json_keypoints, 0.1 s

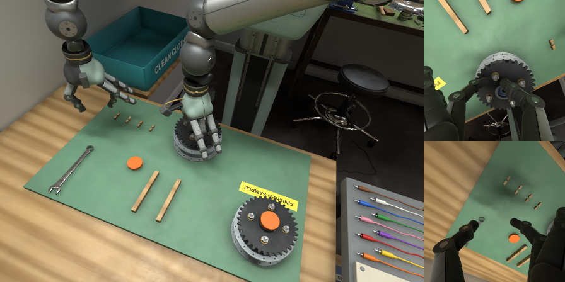R 471 -379 138, 0 0 -100, -65 76 0, 58, tips 0 -39 145, 23 103 129, 0 37 146, -23 101 131. L 428 -94 116, 0 0 -100, -63 -78 0, 20, tips 0 20 145, 23 -103 129, 0 -18 147, -23 -99 132. Base. Camera 869 65 626, -64 -15 -76, -34 94 10
{"right": {"points": [471.5, -379.0, 258.3, 496.6, -408.5, 138.2, 446.2, -349.0, 138.4], "thumb": [0.0, -38.8, 145.1], "index": [23.0, 102.8, 128.9], "middle": [0.0, 36.8, 146.4], "ring": [-23.0, 101.0, 130.7]}, "left": {"points": [428.3, -94.8, 236.5, 415.5, -110.0, 116.5, 440.6, -78.7, 116.5], "thumb": [0.0, 19.8, 144.8], "index": [23.0, -102.5, 128.9], "middle": [0.0, -18.1, 146.9], "ring": [-23.0, -99.3, 132.2]}, "base": [0.0, 0.0, 0.000]}

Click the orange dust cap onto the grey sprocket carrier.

{"right": {"points": [488.4, -341.7, 241.2, 514.0, -370.7, 121.0, 462.5, -312.0, 121.3], "thumb": [0.0, -38.4, 145.1], "index": [23.0, 102.9, 128.6], "middle": [0.0, 37.2, 146.4], "ring": [-23.0, 102.7, 129.1]}, "left": {"points": [431.4, -66.2, 250.8, 420.7, -82.9, 130.7, 441.2, -48.4, 130.8], "thumb": [0.0, 20.3, 144.6], "index": [23.0, -102.6, 128.8], "middle": [0.0, -18.0, 147.0], "ring": [-23.0, -103.3, 128.2]}}
